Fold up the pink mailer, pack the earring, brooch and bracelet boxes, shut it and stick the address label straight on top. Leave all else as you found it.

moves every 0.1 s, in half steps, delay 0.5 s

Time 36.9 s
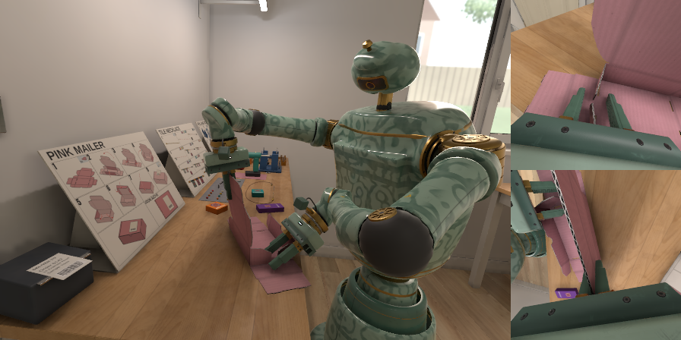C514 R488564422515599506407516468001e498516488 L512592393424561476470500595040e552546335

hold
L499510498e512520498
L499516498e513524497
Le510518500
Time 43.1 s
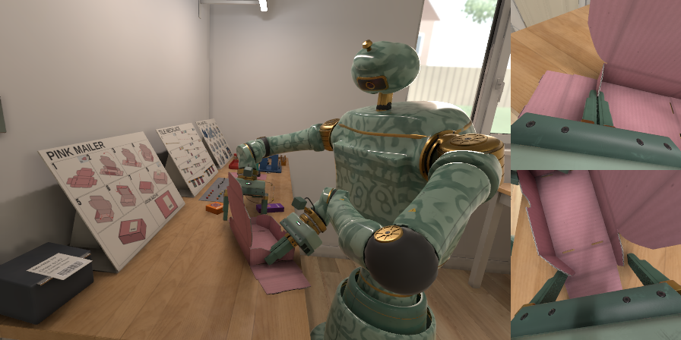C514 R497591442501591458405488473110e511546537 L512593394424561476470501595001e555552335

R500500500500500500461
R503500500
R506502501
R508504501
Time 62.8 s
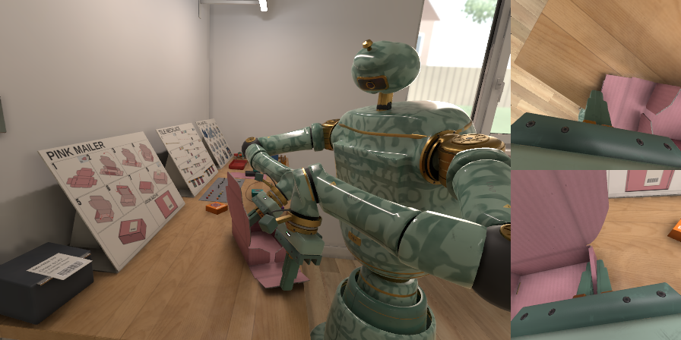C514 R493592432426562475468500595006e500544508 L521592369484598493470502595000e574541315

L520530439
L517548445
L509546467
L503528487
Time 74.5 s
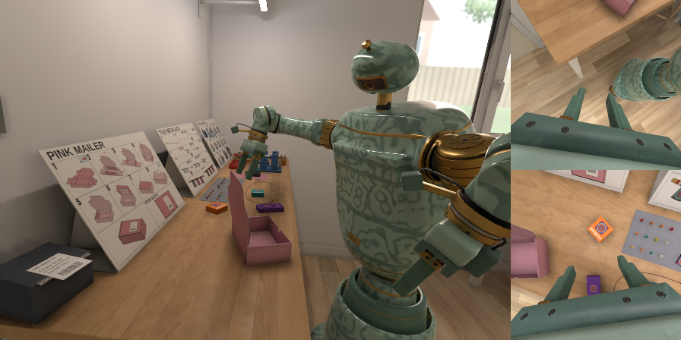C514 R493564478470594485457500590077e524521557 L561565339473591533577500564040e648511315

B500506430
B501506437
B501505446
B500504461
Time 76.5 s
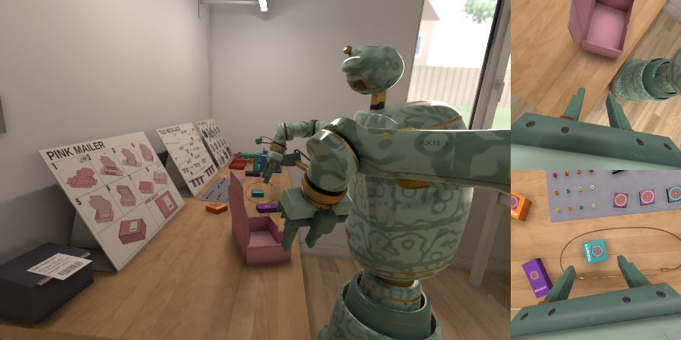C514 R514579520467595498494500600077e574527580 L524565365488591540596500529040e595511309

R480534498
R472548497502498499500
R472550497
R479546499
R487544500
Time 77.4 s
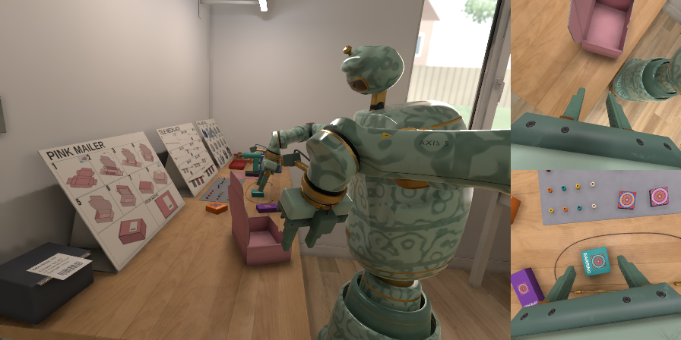C514 R510587520468595498493500600077e570530579 L524566365488591540596500530040e595511309

hold
hold
hold
R501498502
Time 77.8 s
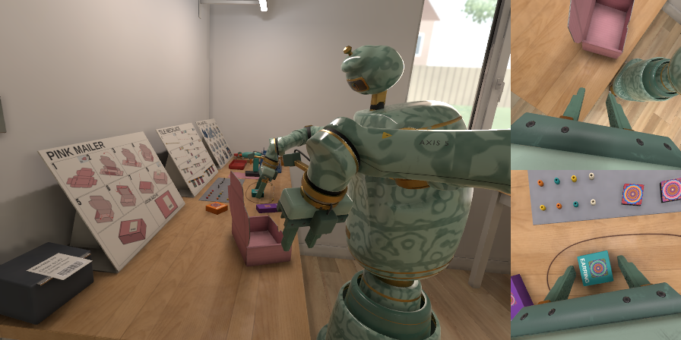C514 R508595519468595498493500600077e569534578 L524565365488591540596500529040e595511309

hold
R503498500
R503498500
hold
R500498500500500500464
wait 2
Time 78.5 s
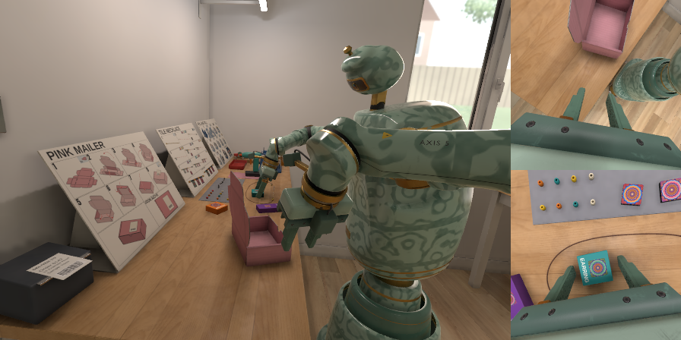C514 R508594520468595498493500600077e569534578 L524565365488591540596500530040e595511309

hold
hold
hold
R502492499
R501456494500498500500
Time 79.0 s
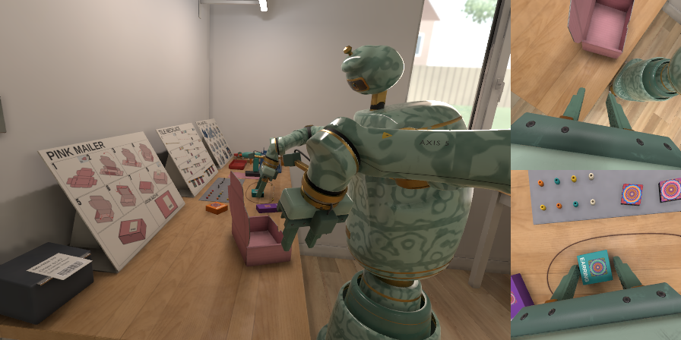C514 R508594520468595498493500600049e569533578 L524565365488591540596500530040e595511309

R500418487498494501500
R501402470500492500500
R502412452500492500500
R498444426500492500500e434466464
R496476404500492500500
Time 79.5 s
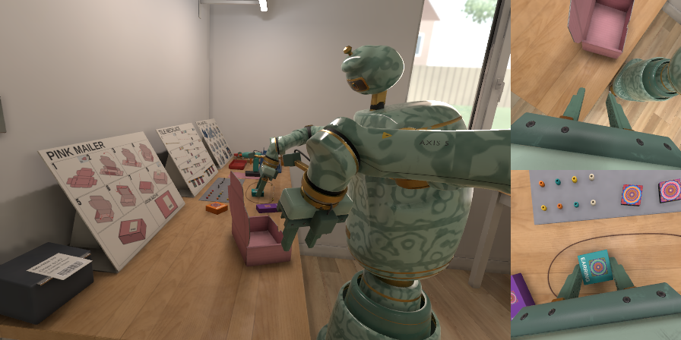C514 R508594520468595498493500600048e569533578 L524565365488591540596500529040e595511309

R497494393500492500500
R499502389499492498500
R497502390500492500500
R499504392498492501500
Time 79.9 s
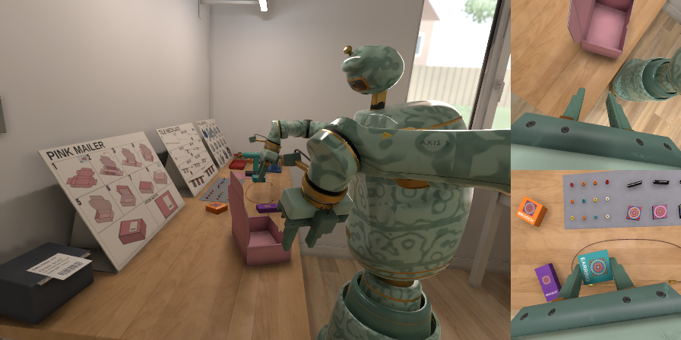C514 R508575512467594496488500599048e565527577 L524565365488591540596500530040e595511309

R499504392498494501500
R497504390497494500500
R497502390499492498500
R499502392498492501500
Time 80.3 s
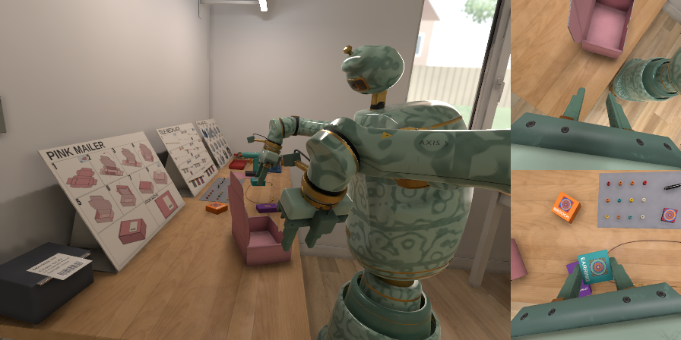C514 R507574490468595495482500598048e547523565 L524566365488591540596500529040e595511309

R499502392498492501500e460504398
R499504392498492501500e468510399
R497504390497492500500e475510398
R499504392498494501500e484508399
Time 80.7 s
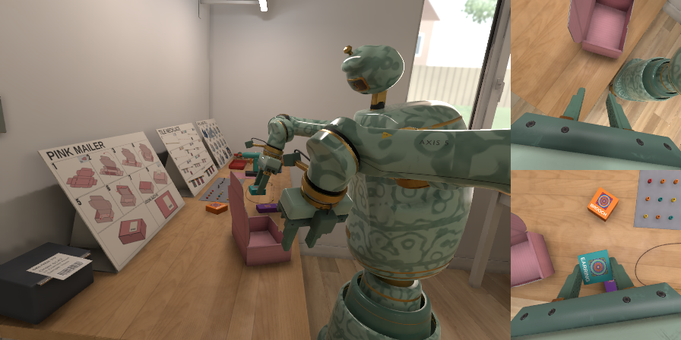C514 R506575468469595493478500598048e532521546 L524566364488591540596500530040e595511309

R497504393498494501500
R498502400498494501500
R499500436
R500498474
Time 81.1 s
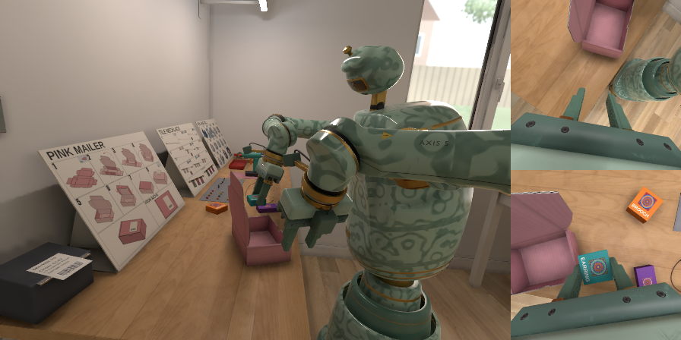C514 R505576446469595492472499596048e523521525 L524566365488591540596500529040e595511309

R499498498497498500500
hold
hold
R487518497500502500500
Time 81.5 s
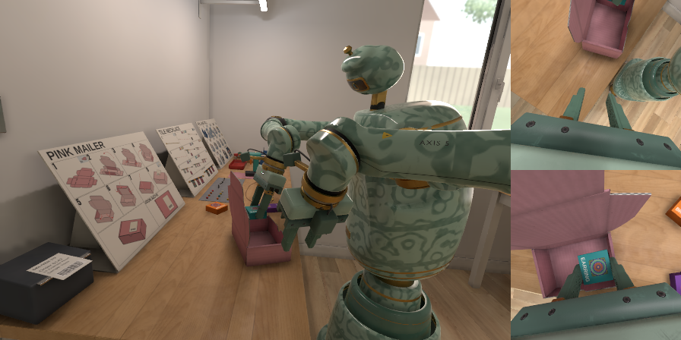C514 R505577425469595491469499595048e520522504 L524566364488591540596500530040e595511309

R478536495500504500500
R475546495
R481544495500502503500
R487540497500502503500
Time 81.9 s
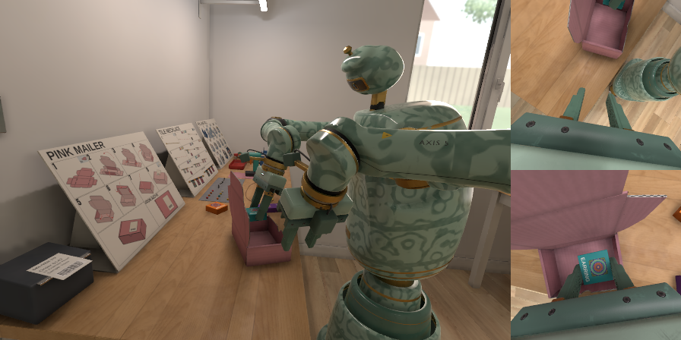C514 R505577423469595489468500595048e521522502 L524565365488591540596500529040e595511309

R494538499
R497536500
R500532500
R502520499
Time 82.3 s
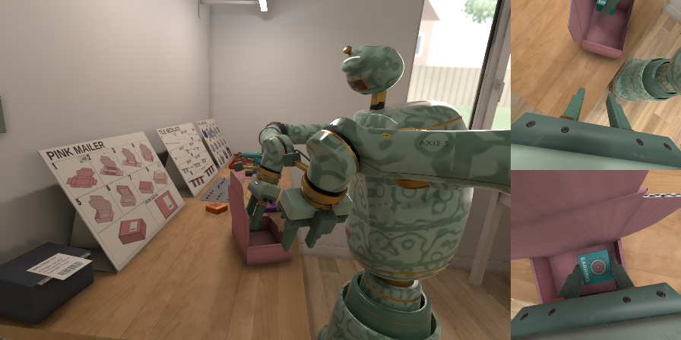C514 R500584422469595490470500595048e521527500 L524566364488591540596500530040e595511309

hold
hold
hold
R501500502500500500510
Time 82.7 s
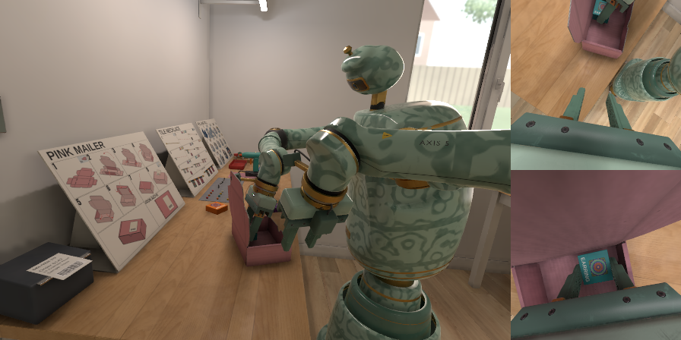C514 R499592422469594490470500596048e521533499 L524566364488591540596500530040e595511309

R501500502500500500507
hold
R500500500
R506478501
R514438501
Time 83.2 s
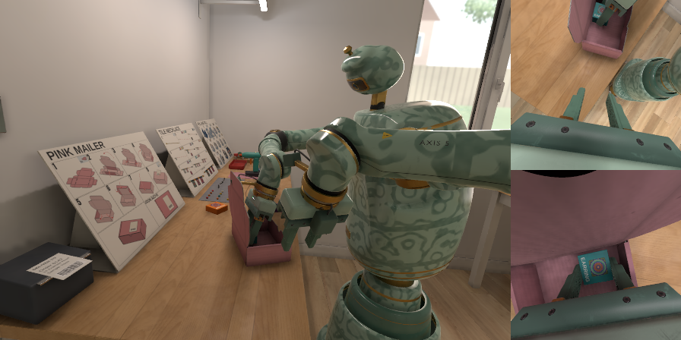C514 R499594422468594490470500595048e521534499 L524566364488591540596500530040e595511309

R518406503
R521396506
R509414526499494498500e499452530
R485448557502480499500e498490567
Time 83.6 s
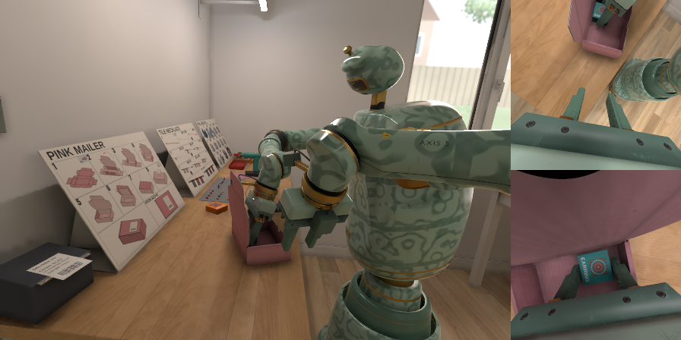C514 R499594422468594491470500595055e521534499 L524566364488591540596500529040e595511309

R464480582502472499500
R456502591500470500500
R454510592500470500500
R453514594500470500500
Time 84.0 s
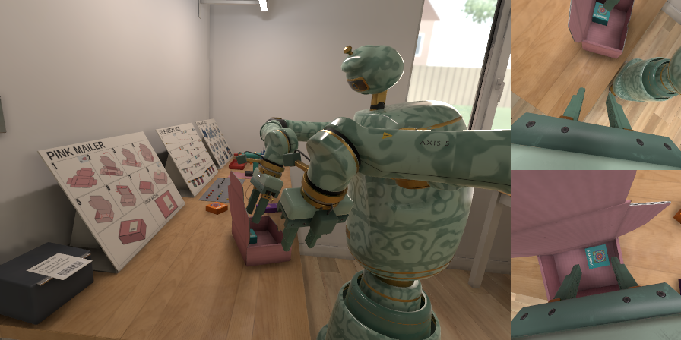C514 R503576423468594490470500595055e521523500 L524565364488591540596500529040e595511309

R453514591500470500500
R453514591501470502500
R455514590501472502500
R456514591501472502500
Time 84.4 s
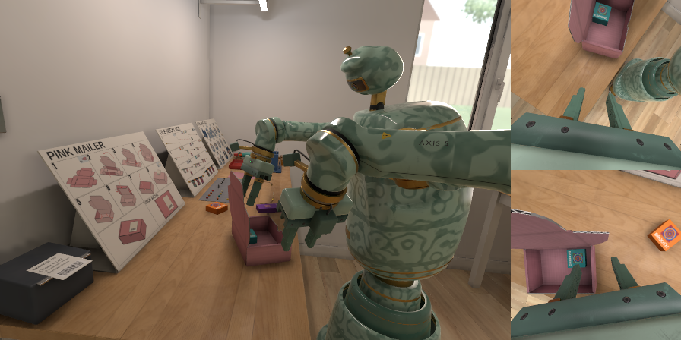C514 R496572439471594484452500588055e521524517 L524566364488591540596500529040e595511309

R453514594501470502500
R454514592500470500500
R463512572500476500500
R483506535
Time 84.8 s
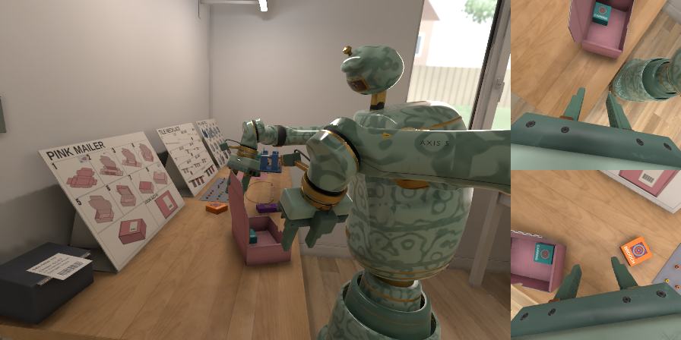C514 R486575458475594478434500575055e526532535 L524565365488591540596500530040e596511309

R496500508
hold
hold
R491522486500498500528
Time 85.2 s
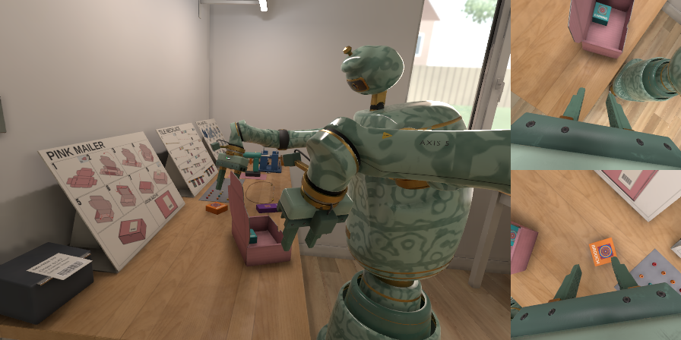C514 R477579477481594473420501560055e532538546 L524565365488591540596500530040e595511309

R482544476
R481556471
R485550479501498502500
R490546485
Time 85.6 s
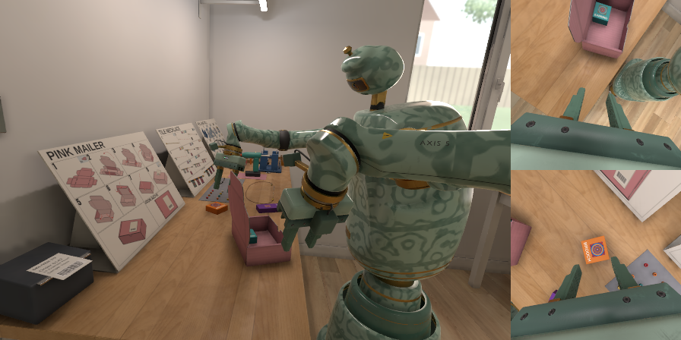C514 R475579479481594473418500558055e534538547 L524565364488591540596500530040e595511309

R495542491
R497526497
hold
R502498499
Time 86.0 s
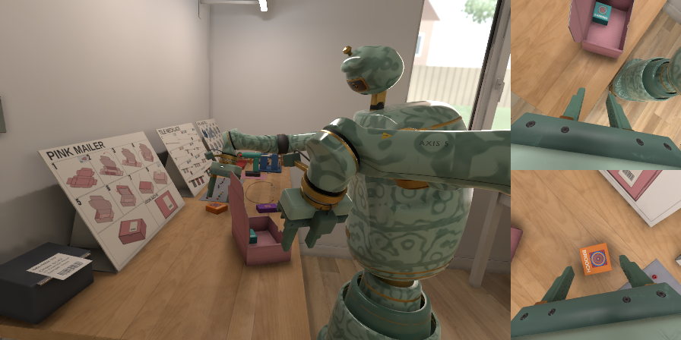C514 R472588475482595473418501557083e532543543 L524566364488591540596500529040e595511309

hold
R500500500500500500464
hold
hold
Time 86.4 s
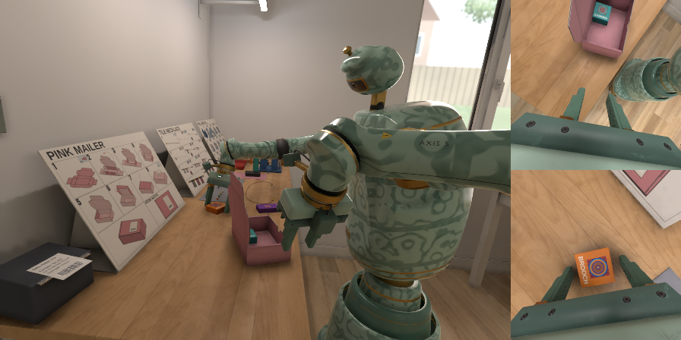C514 R471595474482595473417500556083e532547540 L524566365488591540596500529040e595511309

hold
hold
hold
R502490499500502500504
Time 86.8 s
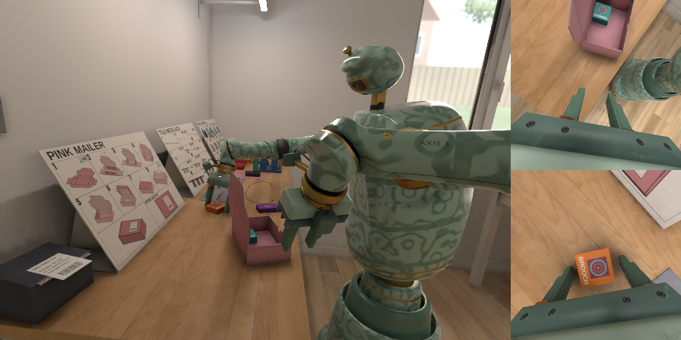C514 R471595474482595473417500556066e532547540 L524565364488591540596500530040e595511309

R505450493500510500500
R511410488500518500500
R532396482500524500500
R555412475499526498500
R581446466499524498500
R595478455500522497500
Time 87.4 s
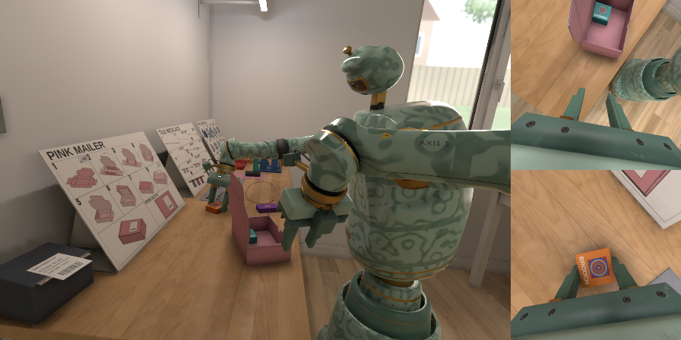C514 R471595473482595473417500556054e532547540 L524566364488591540596500530040e595511309

R591498435502522499500e485482473
R576504413500524497500
R559508396499524498500
R544508390499524498500
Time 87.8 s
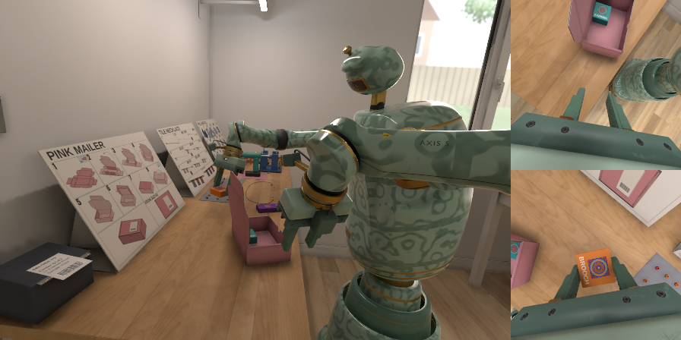C514 R477576470477594476427499569054e530536542 L524566364488591540596500529040e595511309

R535508388500522500500
R530508386500522500500
R528506386498522501500e490490378
R529506385497522500500
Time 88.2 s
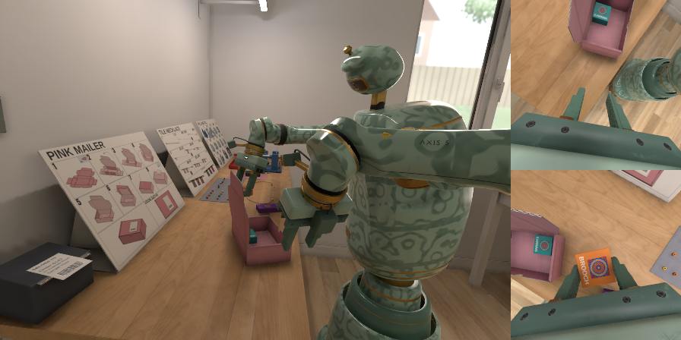C514 R493574460474594480438500578054e527531537 L524565365488591540596500529040e595511309

R529508385497522500500
R527506392498520501500
R518504431498512501500
R507500474
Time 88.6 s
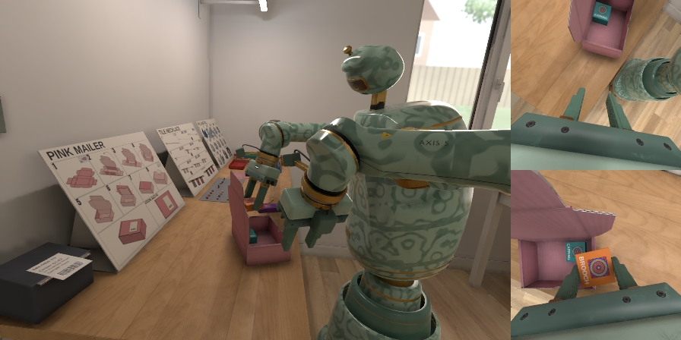C514 R502576434471595486454499589054e521525514 L524566364488591540596500529040e595511309

R500498500
hold
R499502498
R489524496
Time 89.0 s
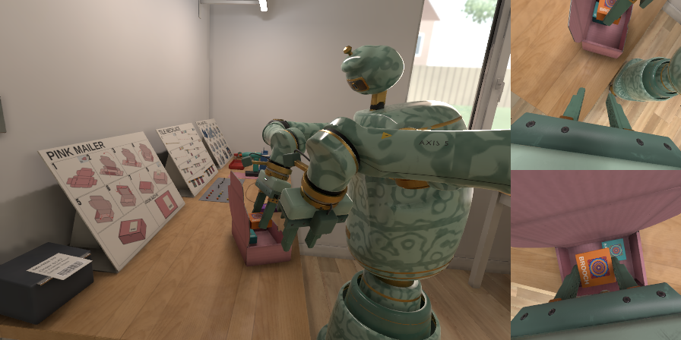C514 R507578411469595491469499595054e522523488 L524566364488591540596500529040e595511309

R481548495
R481556495
R487550497
R494546499
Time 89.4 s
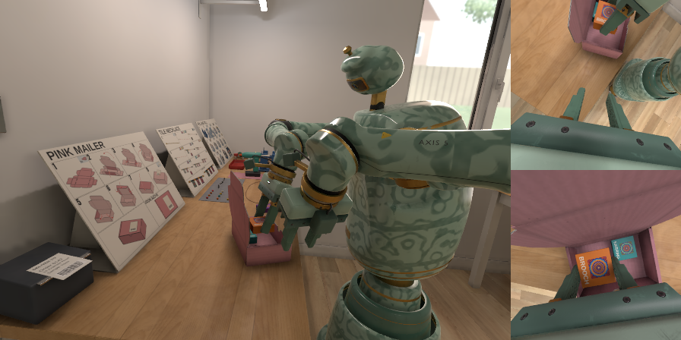C514 R508578408468594490470500596054e523523485 L524565365488591540596500529040e595511309

R498542501
R500526500
hold
hold
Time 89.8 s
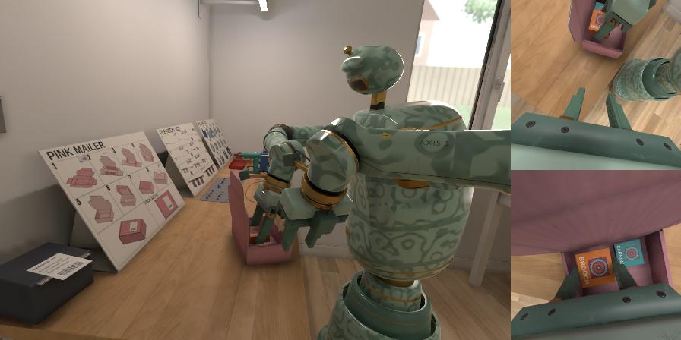C514 R505586406469595490470500596054e524529484 L524566364488591540596500530040e595511309

hold
R501500502500500500510
R501500502500500500507
hold
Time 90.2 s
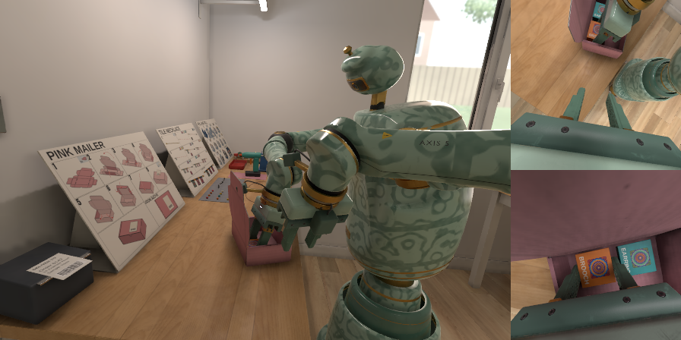C514 R504594406469594490470500595054e524534484 L524566364488591540596500530040e595511309

hold
R504476502
R512436505
R519404513
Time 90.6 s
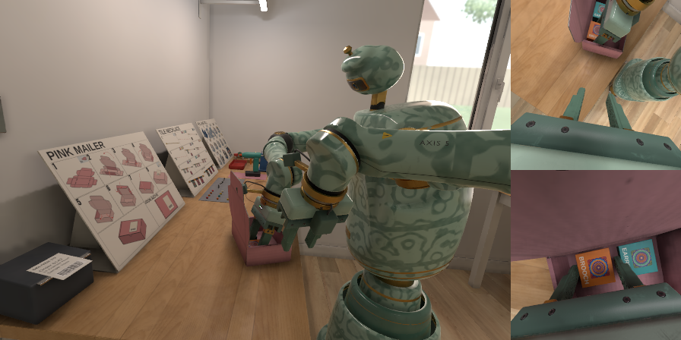C514 R504594406469594490470500595064e524534484 L524566364488591540596500530040e595511309

R522396521
R522416539502488499500
R518448566505466496500e486484577
R514480589507448496500e485518604
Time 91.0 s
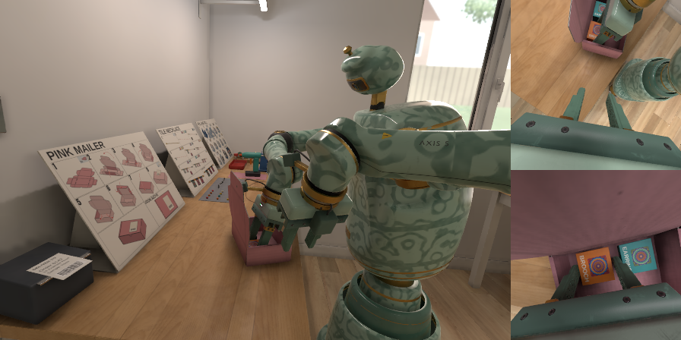C514 R505591407469594490470500595061e524533484 L524566364488591540596500529040e595511309

R512500602507440496500
R513512606507440496500
R513514609507438496500
R513514609507438496500
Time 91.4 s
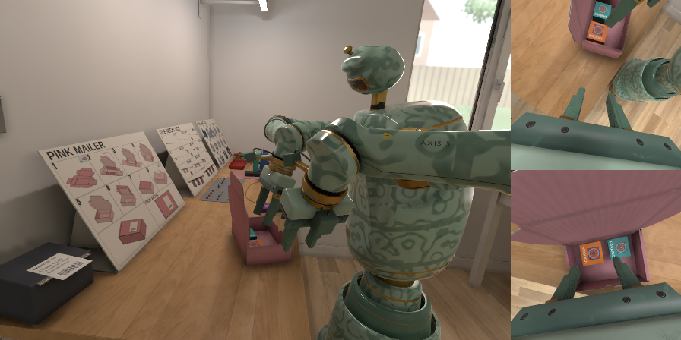C514 R509572413469594489464500593061e522521489 L524566364488591540596500529040e595511309

R511514608507440496500e530544608
R513514609507440496500e539542603
R514514608507440496500e545536595
R514514611507438496500
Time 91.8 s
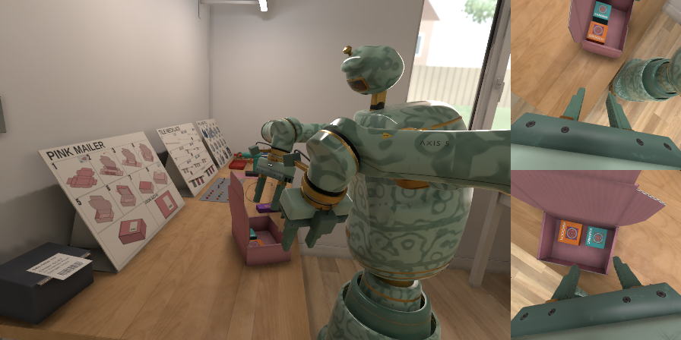C514 R512572433478596482429497571061e521526512 L524566364488591540596500530040e595511309

R513514609507438496500
R513514609507438496500
R514514611507438496500
R512512586506452498500
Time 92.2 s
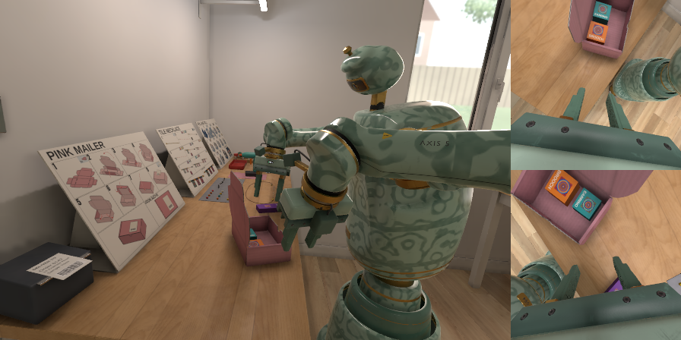C514 R514575453487597478408497540061e527535535 L524566364488591540596500530040e596511309

R506506545504476499500
hold
hold
hold
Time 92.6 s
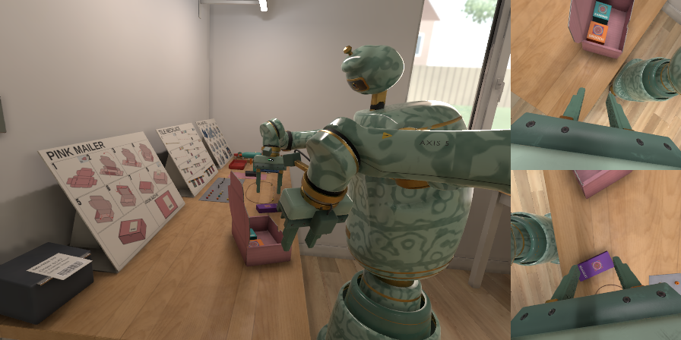C514 R517578478501598480400499491061e538540553 L524566365488591540596500530040e595511309

R504524486500500500540
R505546472500498500540e492542478
R506556469500498500534
R505554475
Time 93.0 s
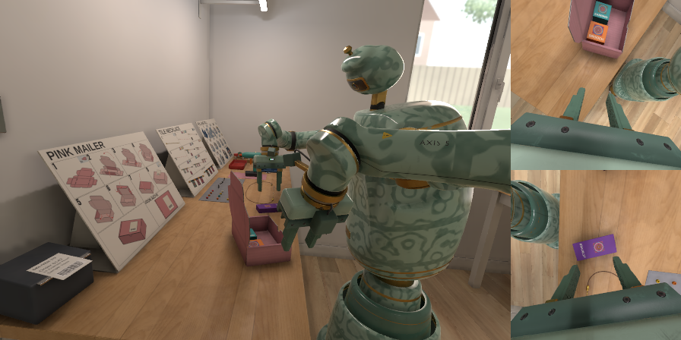C514 R518579486504598483403500475061e544541560 L524566364488591540596500530040e595511309

R506550482
R505544491
R502526496
hold
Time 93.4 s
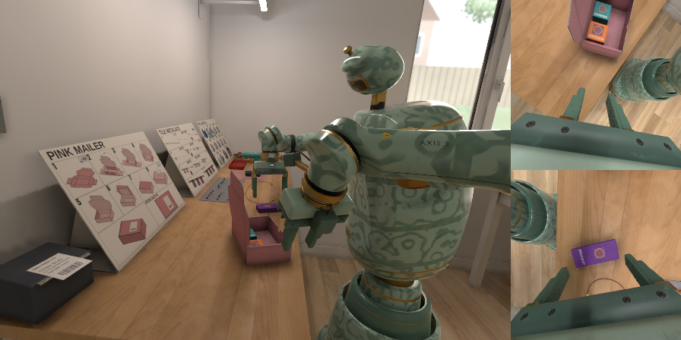C514 R518584483505598483403500474102e543544558 L524566365488591540596500529040e595511309

hold
R502504499500500500477
hold
hold
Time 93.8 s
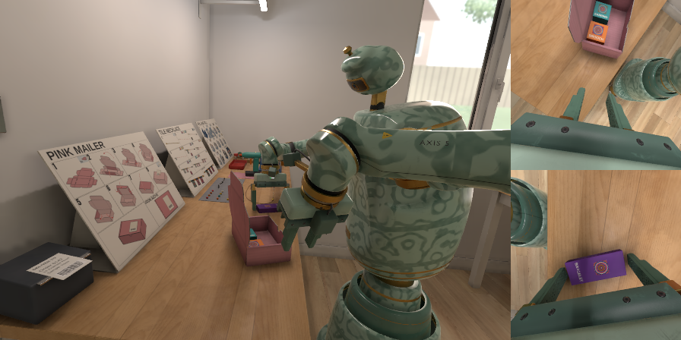C514 R519595479505598483403500474110e544552555 L524565364488591540596500529040e595511309

hold
hold
hold
R500496497500504500500
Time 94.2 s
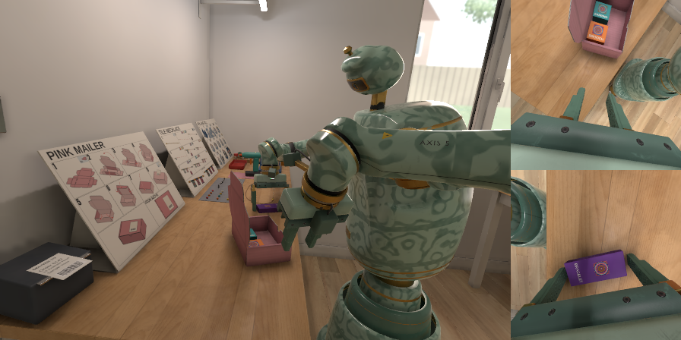C514 R519595479505598483404500474095e544553554 L524565365488591540596500529040e595511309

R501460494500524500500
R500418487498546501500
R501400476500560500500
R500410459499564498500e460422474
R496442433499564498500e450440446
R496472410499564498500e444456419
